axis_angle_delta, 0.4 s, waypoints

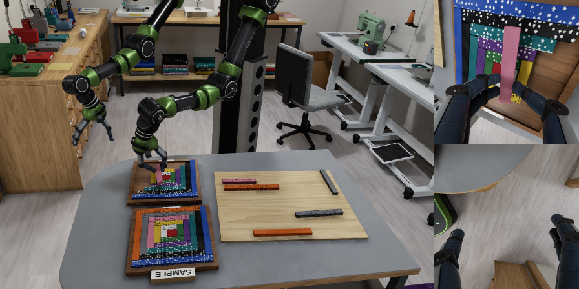R 685 -99 97, 20 2 -98, 96 -22 19, 126, tips 0 -75 146, 12 74 147, -12 74 147. L 611 204 72, -27 19 -94, 77 -55 -33, 15, tips 0 16 145, 12 -16 146, -12 -16 146. Base. Camera 1271 1047 828, -65 -55 -52, -67 75 4

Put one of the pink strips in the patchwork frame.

right position: 0.0 0.0 0.0
left position: 1.7 -4.9 -0.6; rotation: 0.04 0.14 -0.99 6.7; gripper: 0.1; thumb: 0.0 -0.8 -0.3; index: 0.0 0.6 -0.2; middle: 0.0 0.6 -0.2
base: 0.0 0.0 0.0
